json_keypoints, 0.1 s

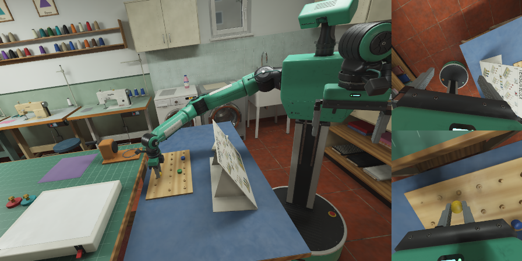R 572 -697 870, 0 -1 -100, -88 -47 0, 26. L 610 50 1253, 0 0 -100, 0 -100 0, 110. Base. Camera 1142 -34 1511, -75 -50 -44, -50 86 -12
{"right": {"points": [571.7, -696.0, 990.4, 591.8, -685.8, 870.3, 551.5, -707.5, 870.5]}, "left": {"points": [610.7, 49.9, 1372.8, 610.4, -14.9, 1252.7, 610.4, 115.1, 1252.9]}, "base": [0.0, 0.0, 0.000]}

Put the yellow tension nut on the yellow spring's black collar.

{"right": {"points": [527.6, -688.6, 1009.6, 536.8, -686.7, 889.6, 517.5, -691.7, 889.7]}, "left": {"points": [610.3, 50.0, 1373.0, 610.1, -14.8, 1252.9, 610.0, 115.2, 1253.1]}}
